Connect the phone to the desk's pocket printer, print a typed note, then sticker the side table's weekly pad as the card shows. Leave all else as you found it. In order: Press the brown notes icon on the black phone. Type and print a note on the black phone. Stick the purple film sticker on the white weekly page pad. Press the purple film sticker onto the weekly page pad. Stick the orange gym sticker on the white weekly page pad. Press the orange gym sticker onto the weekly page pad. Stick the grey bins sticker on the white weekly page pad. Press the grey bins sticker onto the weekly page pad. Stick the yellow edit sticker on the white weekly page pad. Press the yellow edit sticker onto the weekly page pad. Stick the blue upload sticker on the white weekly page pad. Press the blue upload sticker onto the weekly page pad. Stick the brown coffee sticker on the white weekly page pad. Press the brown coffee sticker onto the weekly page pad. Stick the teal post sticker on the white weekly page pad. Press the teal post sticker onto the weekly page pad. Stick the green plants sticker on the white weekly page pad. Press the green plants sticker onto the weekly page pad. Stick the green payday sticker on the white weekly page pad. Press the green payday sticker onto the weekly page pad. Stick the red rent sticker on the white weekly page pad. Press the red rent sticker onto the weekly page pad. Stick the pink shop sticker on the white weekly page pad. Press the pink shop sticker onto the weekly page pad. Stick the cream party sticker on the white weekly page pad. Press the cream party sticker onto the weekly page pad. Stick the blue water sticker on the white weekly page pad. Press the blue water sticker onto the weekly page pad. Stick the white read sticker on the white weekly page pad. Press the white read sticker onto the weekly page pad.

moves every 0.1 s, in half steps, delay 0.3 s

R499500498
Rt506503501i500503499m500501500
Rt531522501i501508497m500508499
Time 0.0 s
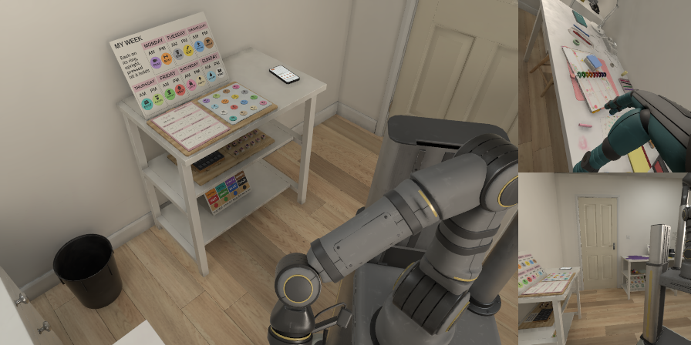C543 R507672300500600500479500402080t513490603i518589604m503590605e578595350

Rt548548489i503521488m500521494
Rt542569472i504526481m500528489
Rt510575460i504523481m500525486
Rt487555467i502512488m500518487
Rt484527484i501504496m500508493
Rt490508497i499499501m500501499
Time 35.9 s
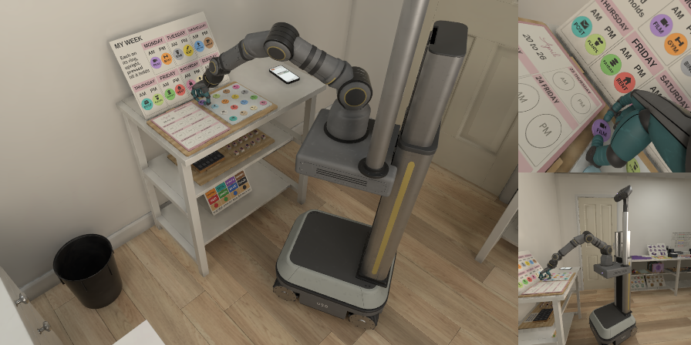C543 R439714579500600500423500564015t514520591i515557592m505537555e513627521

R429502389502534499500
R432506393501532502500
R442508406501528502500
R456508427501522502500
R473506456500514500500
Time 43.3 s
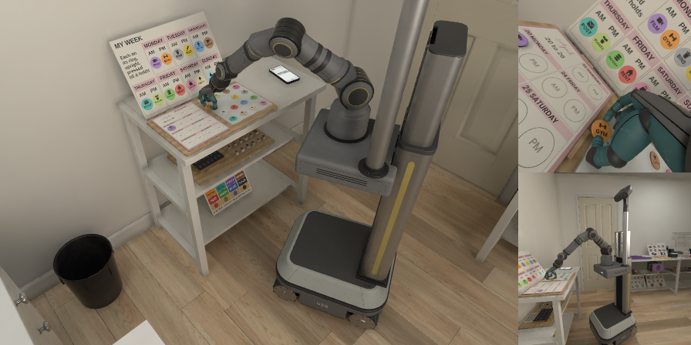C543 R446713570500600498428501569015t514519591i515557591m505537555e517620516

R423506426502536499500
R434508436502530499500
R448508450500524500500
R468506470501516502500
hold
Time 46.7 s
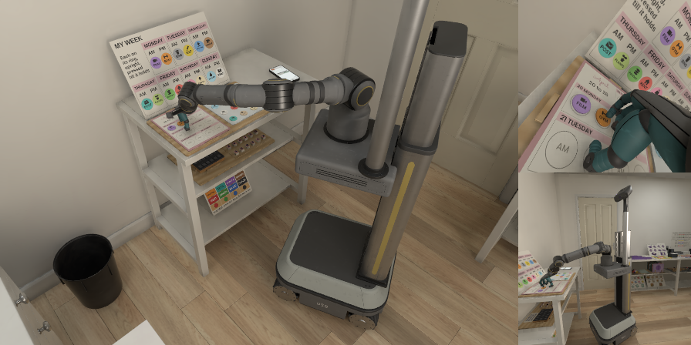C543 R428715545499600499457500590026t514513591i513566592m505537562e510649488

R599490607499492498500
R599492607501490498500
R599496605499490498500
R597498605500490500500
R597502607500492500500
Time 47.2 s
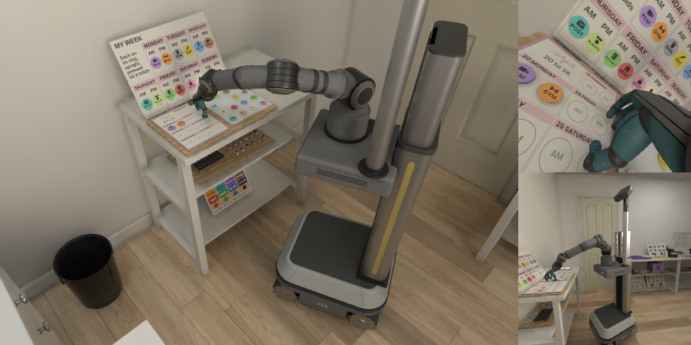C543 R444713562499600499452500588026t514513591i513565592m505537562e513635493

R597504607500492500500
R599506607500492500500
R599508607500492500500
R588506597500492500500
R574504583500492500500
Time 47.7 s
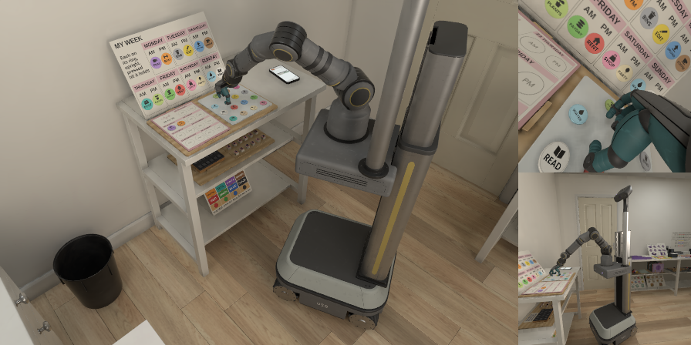C543 R464713583500600500447500585026t514513591i513565592m505537562e518619513

R553502560
R531500535
hold
hold
hold
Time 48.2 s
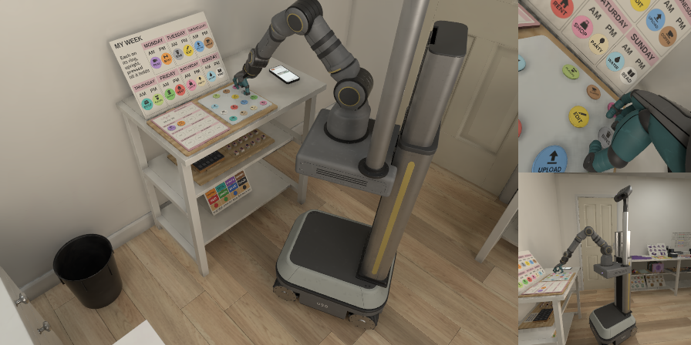C543 R480715601500600500442500582026t514513591i513565592m505537562e531612537

hold
R501508502
R501516502t500503500i501497500
R501520502t500508500i501491500
R501518502t501508500i501495500
R501512502t500502499i500498499m500500499
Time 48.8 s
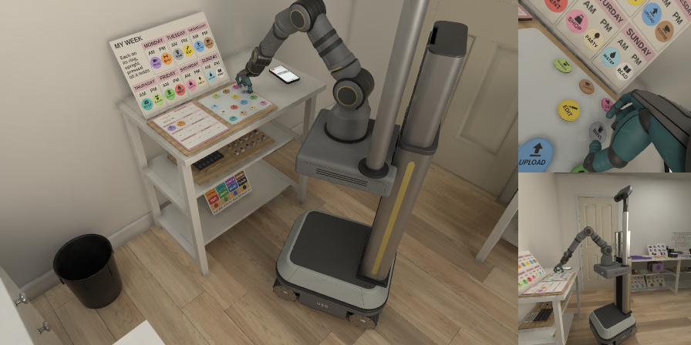C543 R482715603500600499442501582025t514513591i513565592m505537562e533612540

Rt499496499i500498499m500500501
R500506500
R500504500500500500500t500500499i501496500m500500499
Rt500502500m500500497
Ri500497500
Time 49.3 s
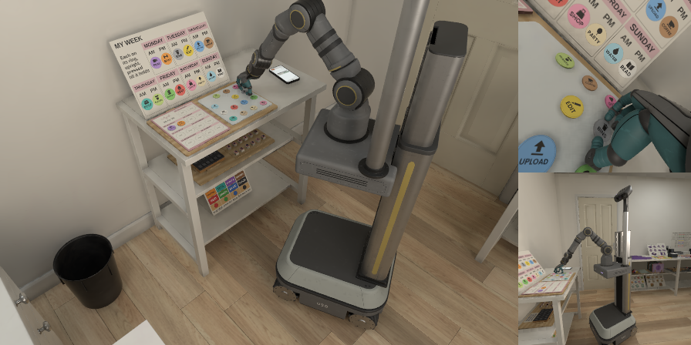C543 R482717603500600500442500582018t513517590i514558591m505537562e533613542

Rt500503500i500497500m500500497
Ri500496500m500500497
hold
R502502499m500500497
R502494499
R499484496500500500500
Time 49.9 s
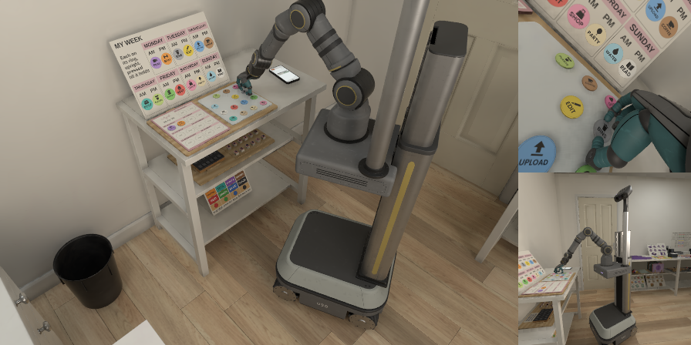C543 R482717603500600500442500582016t513518590i514557591m505537558e533613542

R487480483500498500500
R471482463500496500500i501495498m500501499
R448488436500494500500
R431490412500492500500
R420492396500490500500
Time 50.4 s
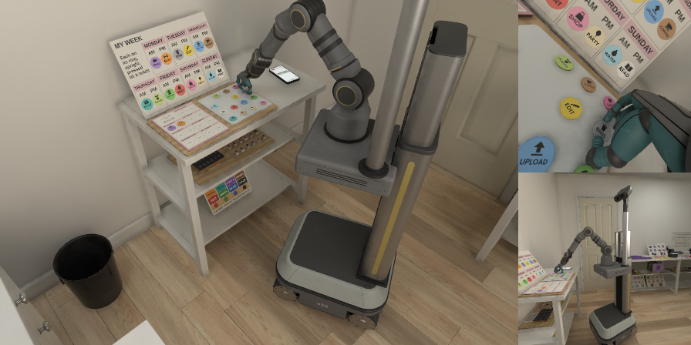C543 R482716603500600500442500581015t513519591i514556592m505537555e533612541

R414490389500490500500
R412492388500490500500
R412494388500490500500
R412496388500490500500
R412496388502488499500e470546390
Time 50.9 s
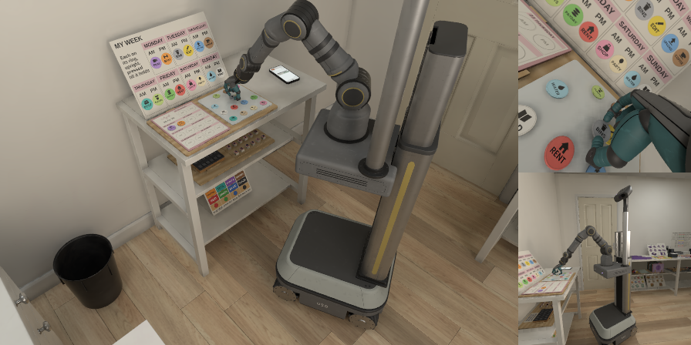C543 R469714586499600500438500578016t514519591i514556592m505538554e525612526

R414498387502488499500
R414500387500488500500
R414502387500490500500
R414504389500490500500
R412506388500490500500
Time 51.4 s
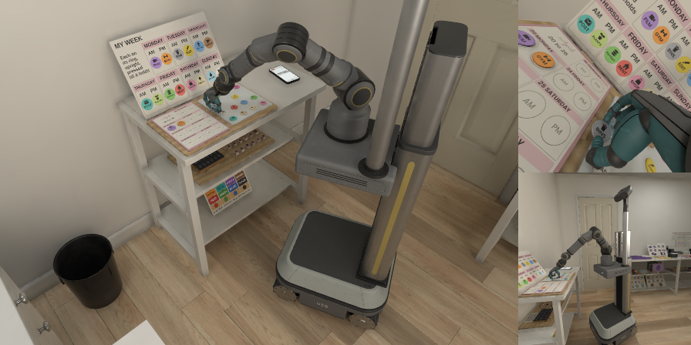C543 R451713564500600500432500573016t514519591i514556592m505538554e518620504

R415506391500490500500
R427506406500490500500
R444506427
R466504456
R483502478
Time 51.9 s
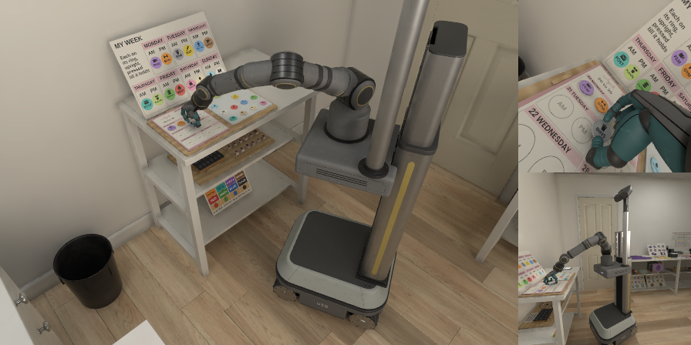C543 R433713541500600500427500568016t514519591i514556592m505538554e515632490

hold
R498498501499498502500
hold
hold
R501498502500500500500
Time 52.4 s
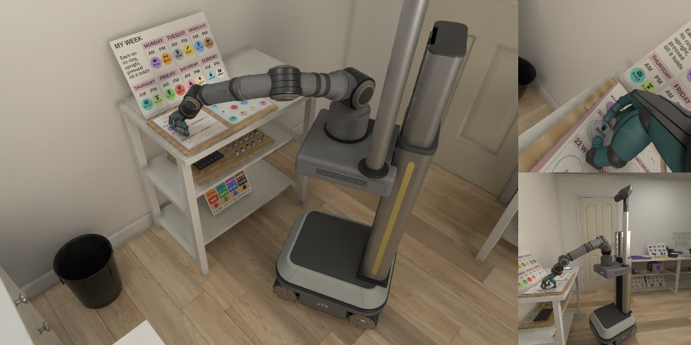C543 R426714531500600500425500566016t514519591i514556592m505538554e514639486

R501502502
R501508502
R501512502
R501512502
R501508502t500501500i501497499
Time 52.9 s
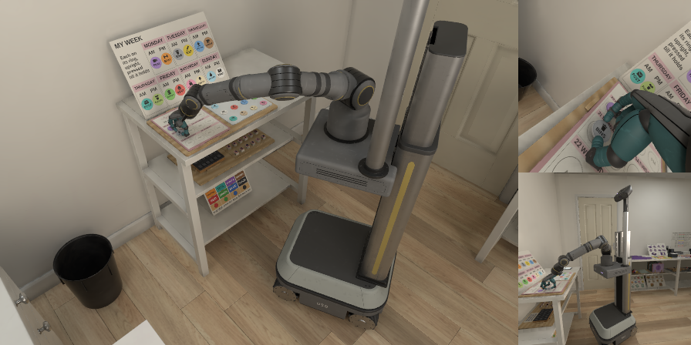C543 R426714531500600500424500566016t514519591i514556592m505538554e514638487

Rt500501500i500499500
R502496501t500499500i500501500
R506490498t500498500i500502500
R516488491t500496500i500503500
R531490479t499493500i499509500m500499503
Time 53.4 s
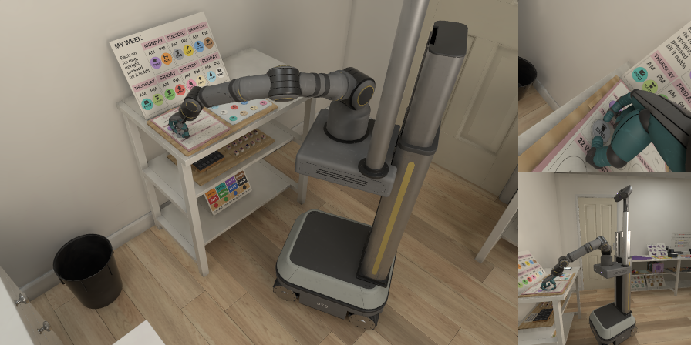C543 R426716531500600500425500566016t514519591i515556592m505538554e514639487

R535498476t500496499m500499505e525482470
R526510480i499505499m500499506e516494477
R514514492m500500505e505504488
R504512499t500501500e499506496
Re499504498
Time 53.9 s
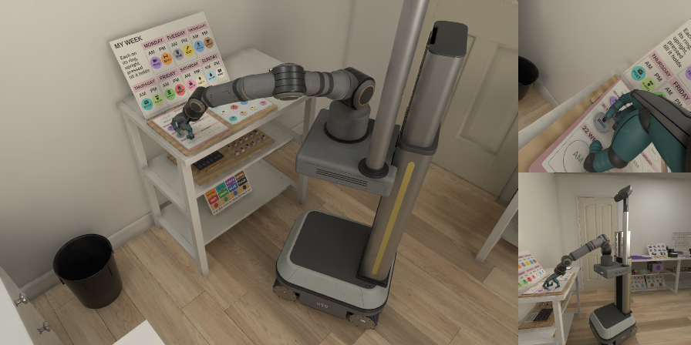C543 R430715528499600500425500566026t513512591i514565592m505537558e516636484

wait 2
Ri500500501
hold
R501494502
R504488505i500500502
R512484519499502498500
R524484541500504500500
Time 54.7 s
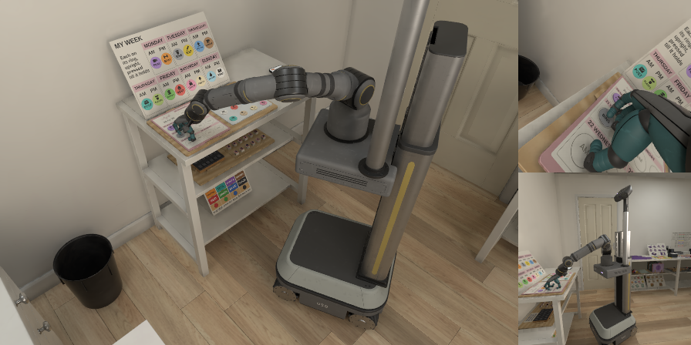C543 R431716527499600500425499566025t513513590i513565591m505537562e517637482

R544486573500510500500i500500499
R559488597500512500500
R570490613500516500500
R574490618500516500500
R577492622500516500500
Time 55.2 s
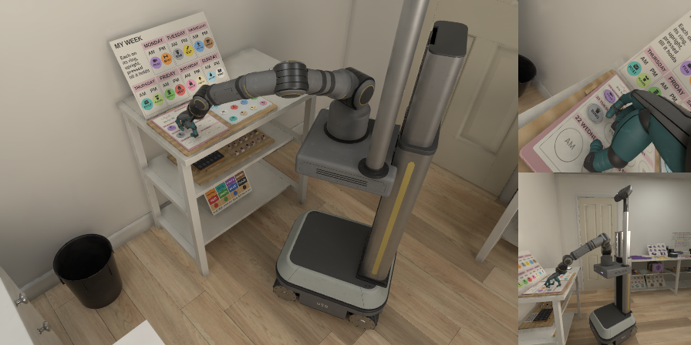C543 R434714532500600500426500567025t513513590i513565592m505537562e518633484

R576494620499516498500
R577496622499516498500
R574500620499516498500e503470576
R575504622500516500500e505474582
R575506622500516500500
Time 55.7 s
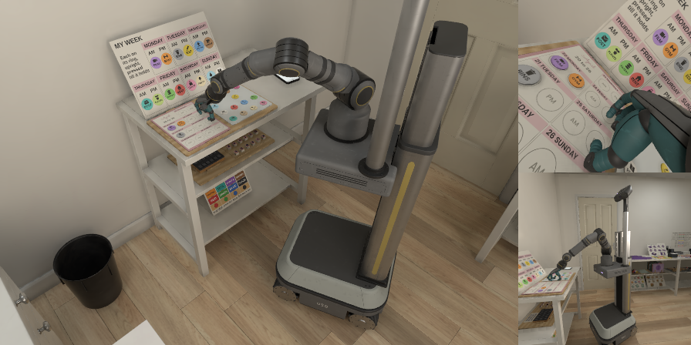C543 R448712555499600500433499575025t513513590i513566591m505537562e518623496

R574508620500516500500
R573508616500516500500
R565508602500514500500
R550506581500512500500
R531504551
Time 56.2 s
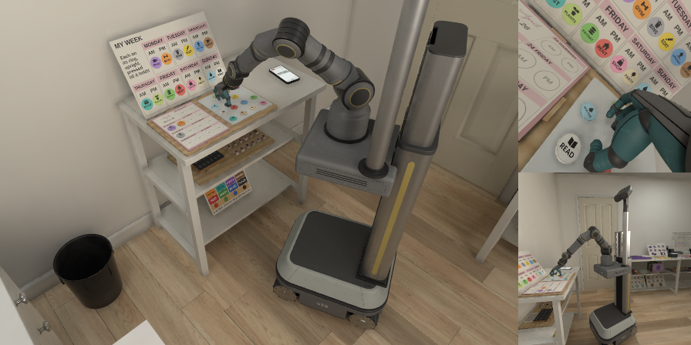C543 R463713579500600500442500582025t513513590i513566591m505537562e519617512

hold
hold
hold
hold
R500508500
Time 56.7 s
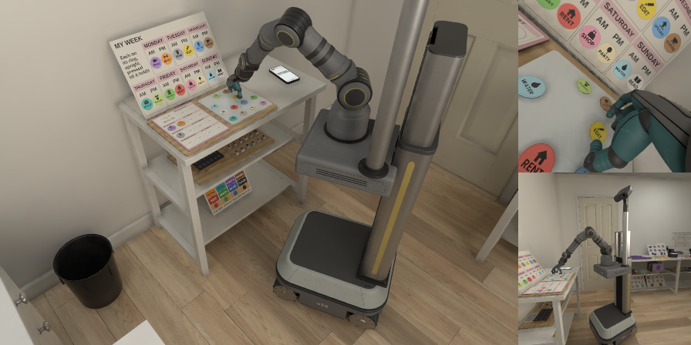C543 R473714594500600500448500586025t513513590i513566591m505537562e522616524

R500516500t500502500i500497500
R501520502t501508500i501492500
R499518502i501495500
R499512502t500502499i500498499m500500499
Rt499495500i500498500m500500501
Ri500496500
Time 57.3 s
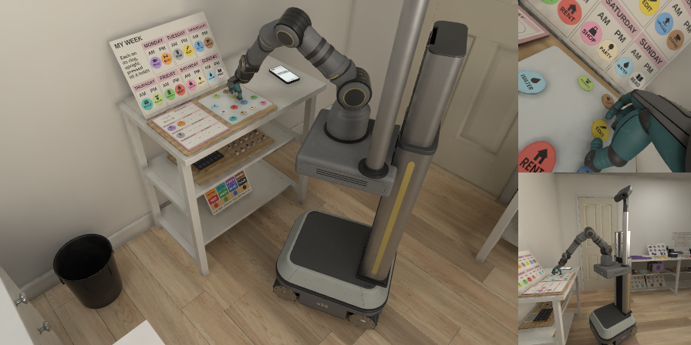C543 R473717595500600500448500586018t514518590i514561591m505537562e521617526

R500504500i500496501m500500501
Ri500496501
Rt500502500i500499500m500500499
R501504498t500504500i500498500m500500497
hold
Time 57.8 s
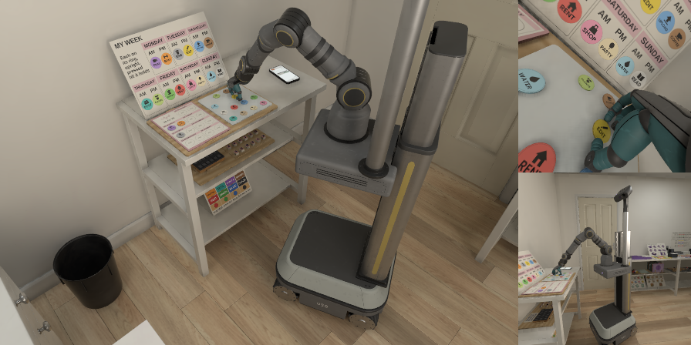C543 R472717595500600500449500586018t513515590i514556591m505537563e521617527

Rt501504500i501497500m500500497
R500502500m500500497
R500494500
R497484497i500496499m500500497
R486480481500496500500
R472482462500492500500
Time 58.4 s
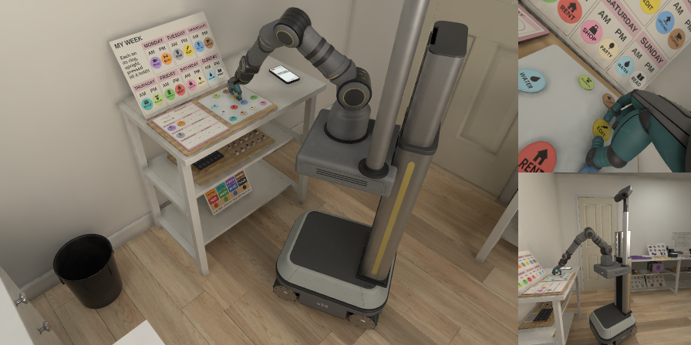C543 R473717595500600500448500586015t514519591i515557591m505537559e521617527

R453486432500486500500i501495498m500501498
R438488407500482500500
R427488390500478500500
R421490385500478500500
R419494384500478500500
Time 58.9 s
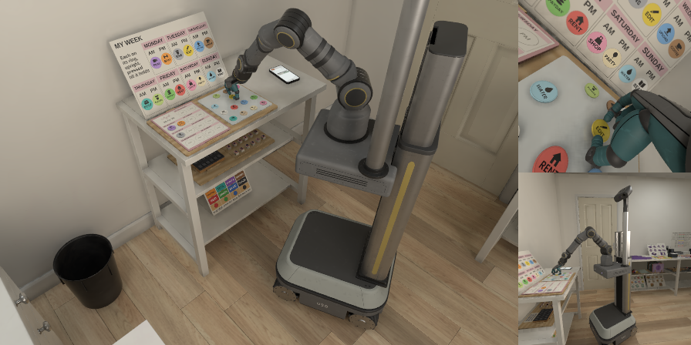C543 R469714590500600500445500584015t514519591i514557592m505537555e521616522

R419496384500478500500
R421500383500476500500
R421502383498476501500e491532434
R421504383498476501500e490538436
R422506387498478501500e490542443
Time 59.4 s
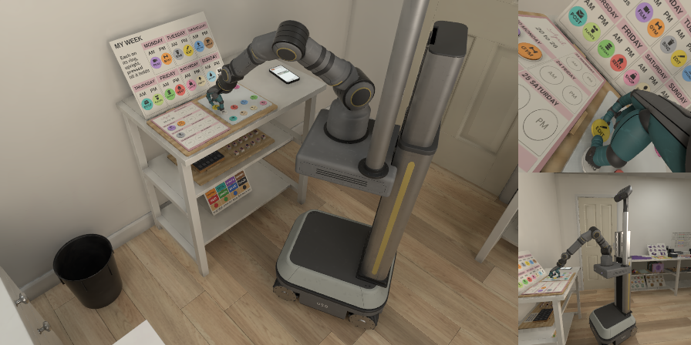C543 R454713567500600500434500575015t514519591i515557592m505538554e519619506

R432506401501480502500
R446506422501484502500
R468504453
R483502478t498502498
hold
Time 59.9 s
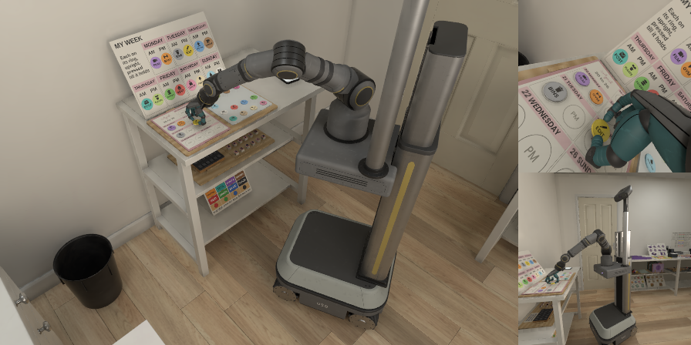C543 R438714545500600500423500563015t514519591i515556592m505538554e517627494

hold
hold
hold
hold
R501506504500502500500
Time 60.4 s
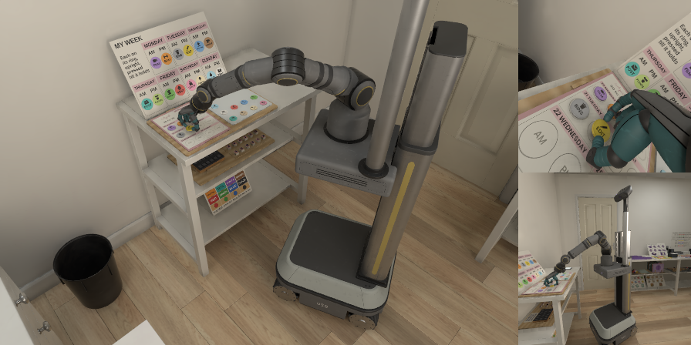C543 R434714538499600500420500560015t513519591i515557592m505538554e516629492

R501510504500504500500
R501514504
R501510502t500501499i500497499
Rt500501500i500499500
R501500502t500499500i500501500
R504492499t500498500
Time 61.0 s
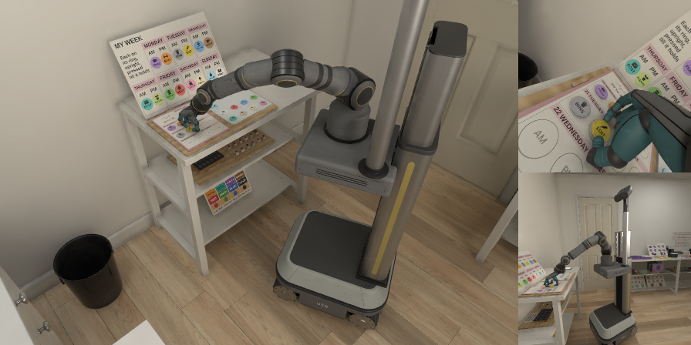C543 R434716539499600500421500561015t513519591i515557592m505538554e516630491

R509488495t500497500i500502500
R525488485t499494500i499508500m500499503
R535494477t500496500m500500505
R533504478m500500505
R521514486m500500505
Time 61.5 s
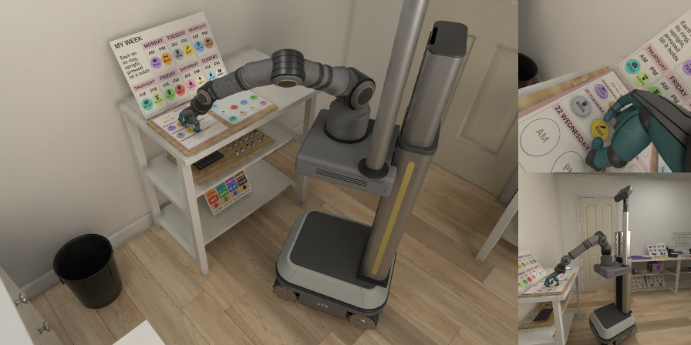C543 R434715538499600500421499561019t513517591i515558592m505538554e516630491

R509514495499500498500
R502510499m500499502
hold
Ri499500500
hold
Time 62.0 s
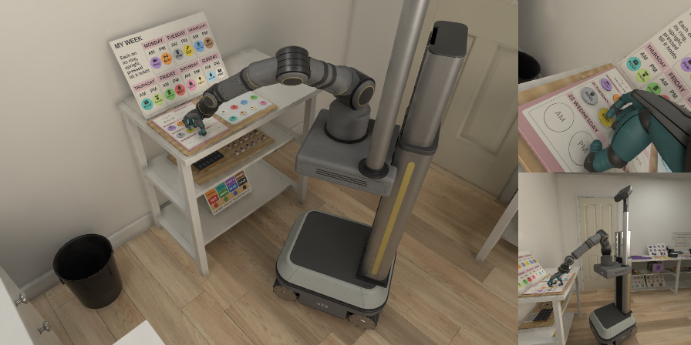C543 R439716535499600500421499561025t513513591i514565591m505537562e519627488

hold
R501496502
R503488503i499501501
R515484516
R529484535i500500501
R551484562
R570486584500498500500i500499500
R584486599
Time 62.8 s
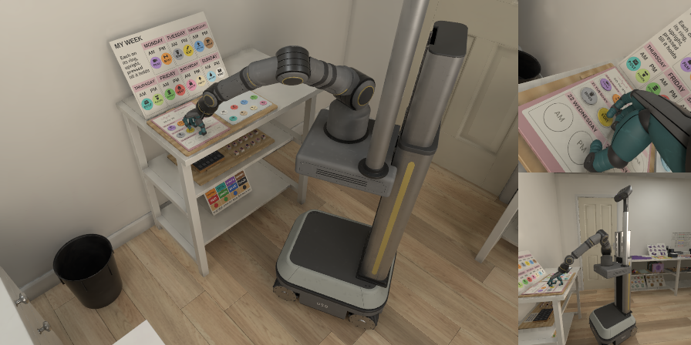C543 R439715535500600500421500561025t513513591i513566591m505536562e519626489

R588490604
R590492603500498500500
R588496604
R590498603500496500500
R589500606
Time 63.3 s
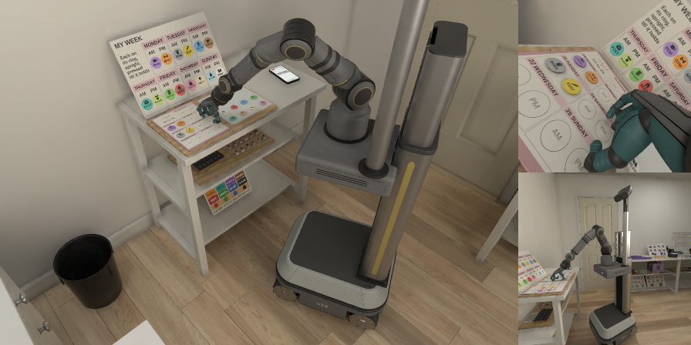C543 R453713551500600500421500561025t513513591i513565592m505536562e524614505

R589504606
R586506604
R575508589498498501500
R560506572
R538504545
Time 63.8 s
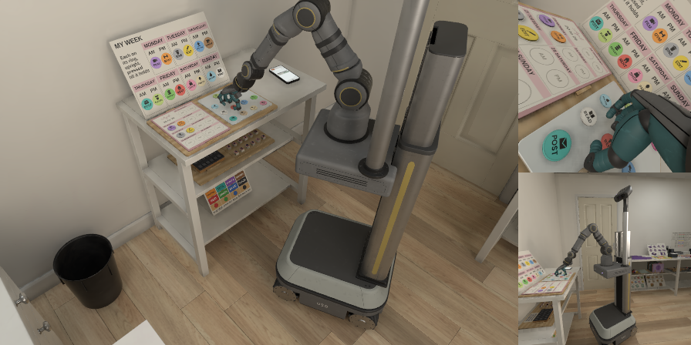C543 R470713571500600501419500559025t513513591i513565592m505536562e536606531

hold
hold
hold
hold
hold
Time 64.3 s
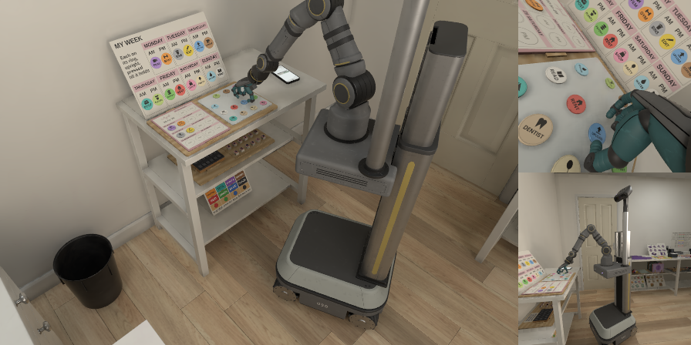C543 R482714584500600500419500558025t513513591i513565592m505536562e546606544

hold
R500502500
hold
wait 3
R500508500
R499514498500502500500t500502500i500497500
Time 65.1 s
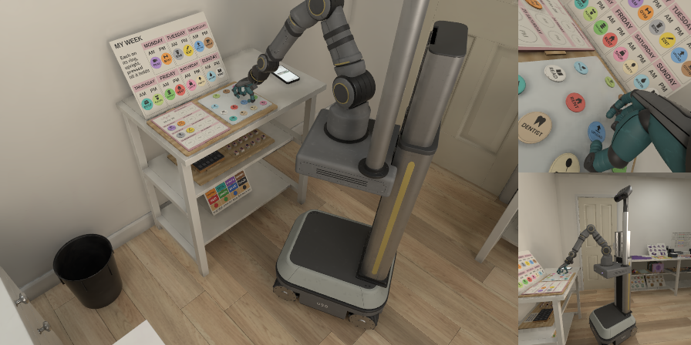C543 R482715584500600500419500559025t513513591i513565592m505536562e546607545

R499520498t501508500i501491500
R499518498t501508500i501496500
R500514500t500502499i500498499m500500499
Rt499495500i500498500m500500501
Rt500496500i500499500
Rt501500500i500497500m500500499
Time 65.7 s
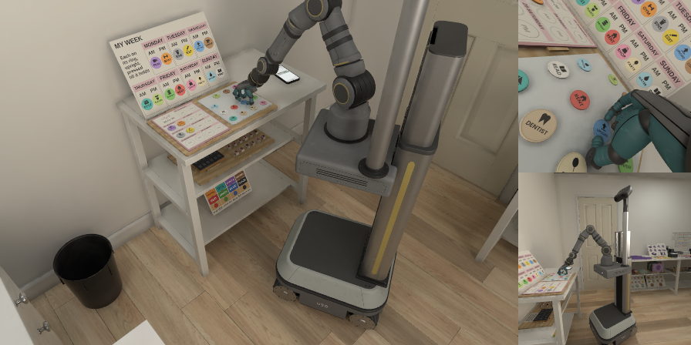C543 R482717584500600500419500559016t514519591i514559591m505536562e545608546

R502504499t500502500i500496500m500500497
Rt500503500
Rt500503500i500496500m500500497
Rt500503500m500500497
hold
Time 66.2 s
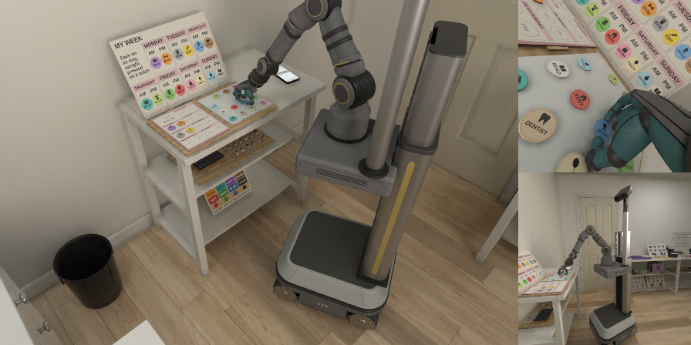C543 R482718584499600500419500559016t514518590i514557591m505536560e545608546

R500504500i501495499m500500497
R500494500
R499484498
R489482482500504500500m500501498
R475482463500508500500
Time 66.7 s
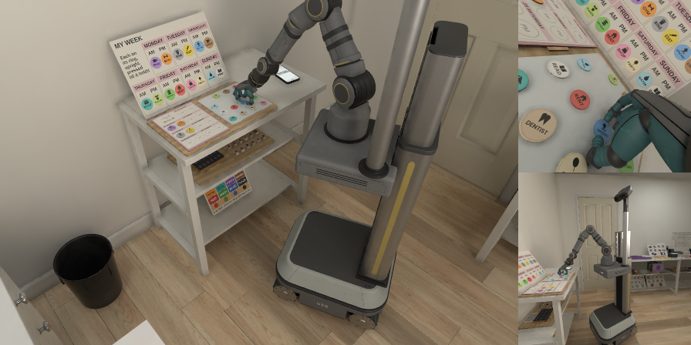C543 R482717584499600500419500559015t514519591i514557591m505537556e545608546

R455488438500512500500
R442490421499514498500
R435492411499516498500
R435492411500516500500
R435494411502516499500
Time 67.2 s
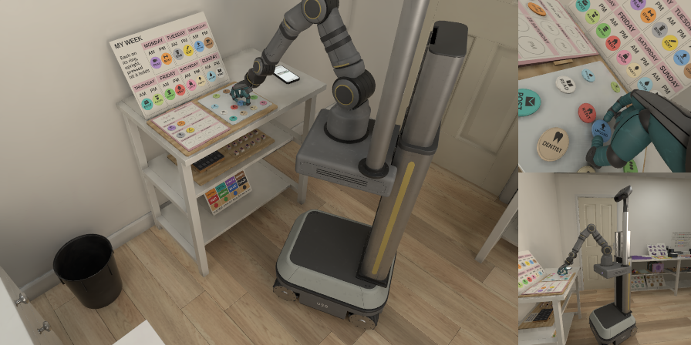C543 R478715578500600499422500563015t514519591i515557592m505537554e541606539

R434494409502516499500
R429492406502518499500e448580296
R423490399502518501500e466604295
R419490392502518501500
R416494387502518501500
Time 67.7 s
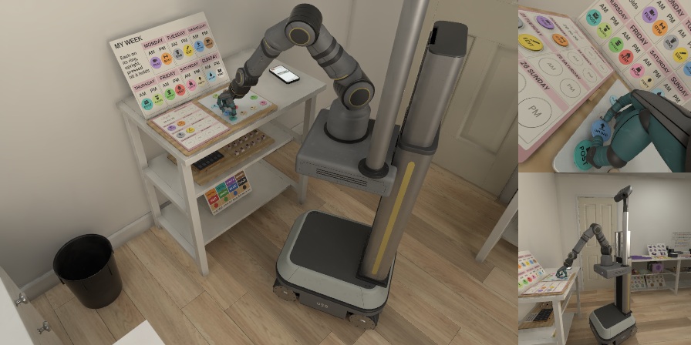C543 R465714560501600499430502571015t514519591i515557592m505538554e527609512

R417500386502520501500
R418504388502522501500
R420508390501522502500
R431508403501518502500
R444508422500516500500
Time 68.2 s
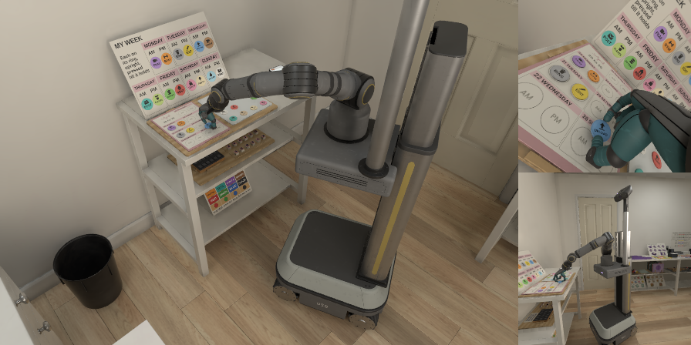C543 R449713538500600499440501580015t514519591i515557592m505537554e523632477

R465504452
R481502476
hold
hold
hold
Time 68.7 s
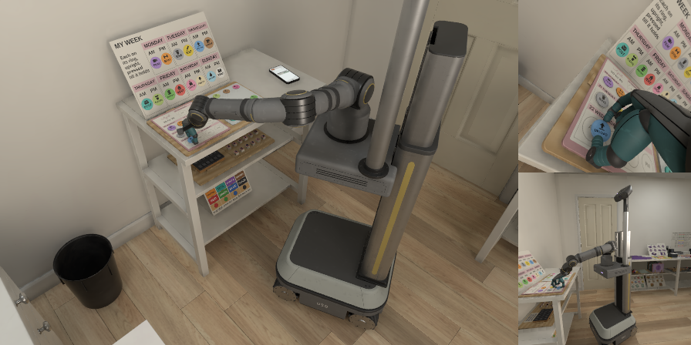C543 R437714521500600500449500586015t514519591i515557592m505537554e522648470

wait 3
R501498502
hold
hold
R499504502500506500500
R497510503500510500500
R497514503500510500500
R497512503i500497499
Rt500501500i500499500
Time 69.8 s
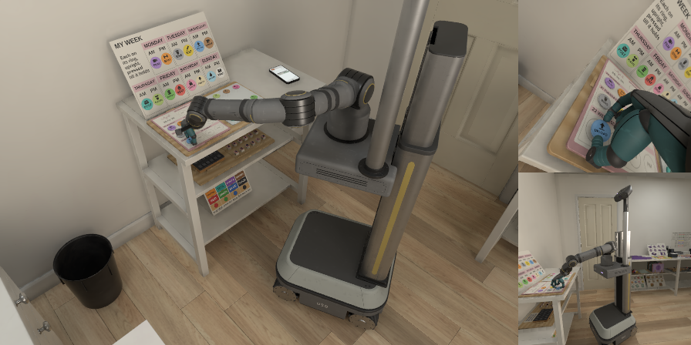C543 R436714521500600500450500587015t514519591i515557592m505537554e522649470

R501500502t500499500i500501500e501508498
R503492497t500498500
R506488492t500497500i500502500
R514488477t499493500i499508500m500499503
R521492465t499495500m500499506
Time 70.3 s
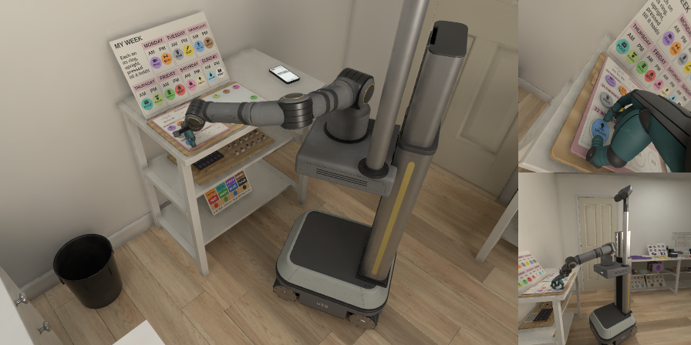C543 R436716521500600500454500589015t514519591i514557592m505538554e521651471

R519504465t500497499m500499506
R513514480t500500499m500500505
hold
R502510499
Rm500500501
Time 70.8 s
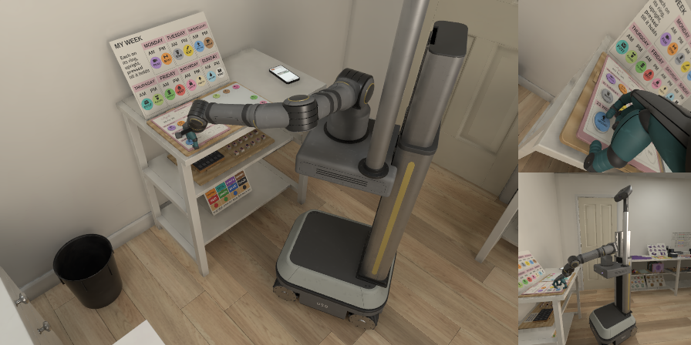C543 R438715516500600500454500589025t513513591i514565592m505536559e524651467

R500506500
hold
Ri499500501
R500500500
R500492500
R503486512i499501501
R510486535500496500500
